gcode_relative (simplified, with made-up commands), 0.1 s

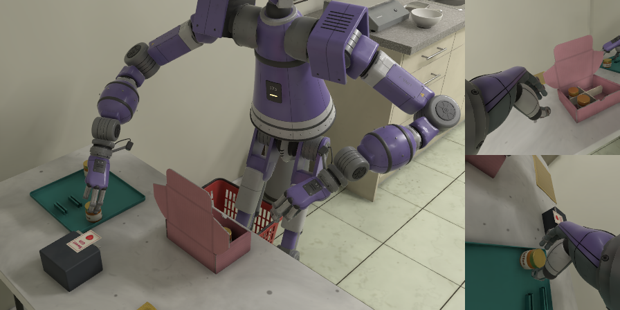R 494 -349 66, 24 -26 -94, 74 68 0, 56, tips 15 11 124, 23 83 125, 6 82 126, -10 40 66. L 361 206 176, 15 -43 -89, -92 27 -29, 25, tips 15 -27 124, 23 -67 125, 6 -67 125, -10 -40 66. Base. Camera 1358 671 1054, -72 -44 -54, -54 84 2

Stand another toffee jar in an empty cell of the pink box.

T1 G91 G1 X0.3 Y0.3 Z-1.9 A0.0 B0.0 C0.0 S56.6
T2 G91 G1 X0.0 Y0.0 Z0.0 A0.0 B0.0 C0.0 S24.9
